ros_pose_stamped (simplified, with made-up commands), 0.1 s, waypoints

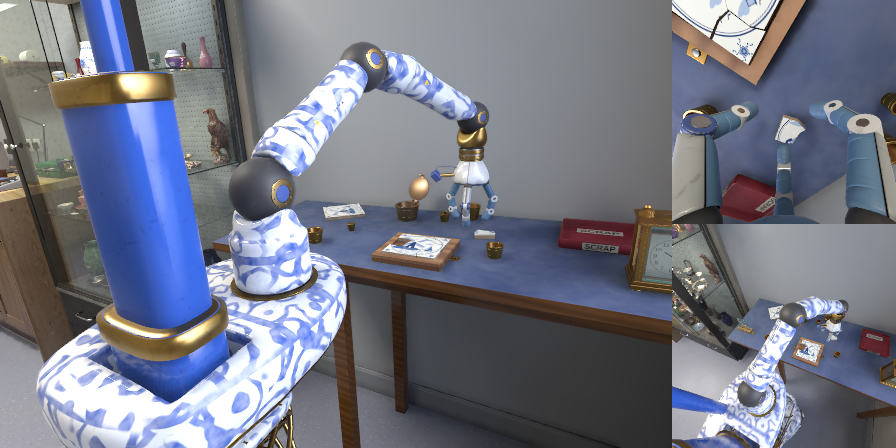R 586 -214 64, -1 1 -100, 99 10 -1, 66, tips 0 -41 146, 35 20 147, -36 21 147. Base. Camera -442 -474 399, 79 52 -31, 53 -85 -8
pose: {position: {x: 0.5864, y: -0.2141, z: 0.0638}, orientation: {x: -0.670, y: -0.742, z: 0.000, w: 0.006}}
gripper: {position: 0.0661}
thumb: {thumb_x: 0.0000, thumb_y: -0.0411, thumb_z: 0.1463}
index: {index_x: 0.0354, index_y: 0.0205, index_z: 0.1465}
middle: {middle_x: -0.0355, middle_y: 0.0206, middle_z: 0.1469}
base: {forward: 0.0000, left: 0.0000, turn_left: 0.000}

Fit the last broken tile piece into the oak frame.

pose: {position: {x: 0.6068, y: -0.2314, z: 0.0590}, orientation: {x: -0.665, y: -0.747, z: -0.002, w: 0.003}}
gripper: {position: 0.0664}
thumb: {thumb_x: 0.0000, thumb_y: -0.0408, thumb_z: 0.1463}
index: {index_x: 0.0347, index_y: 0.0200, index_z: 0.1465}
middle: {middle_x: -0.0356, middle_y: 0.0208, middle_z: 0.1469}
base: {forward: -0.0001, left: -0.0007, turn_left: 0.000}
